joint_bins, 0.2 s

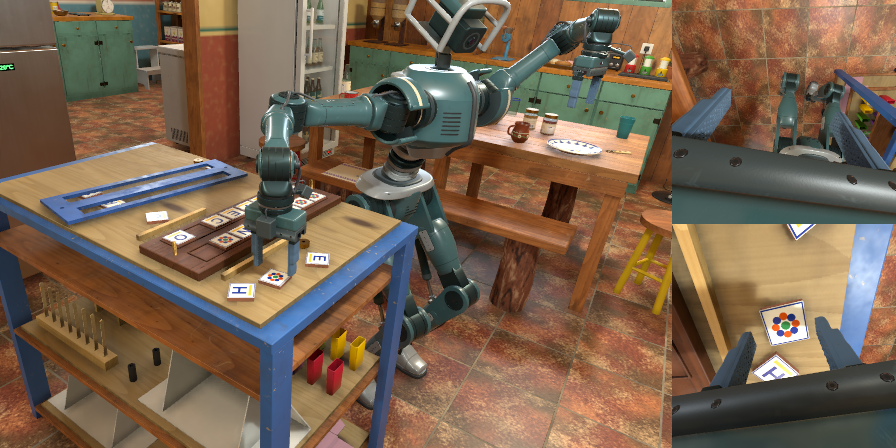R joints 75 105 -82 68 -84 85 29, 222 -729 50, 1 0 -100, 91 41 1, 66. L joints 153 49 -119 107 -47 100 -128, 349 228 310, 0 0 -100, 0 -100 0, 110. Torso joints 337. Base. Camera 911 -1235 557, -65 63 -43, 67 74 7

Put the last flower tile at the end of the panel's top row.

126 127 122 127 131 120 127 153 128 128 128 128 128 128 128 255 128 128 128 128
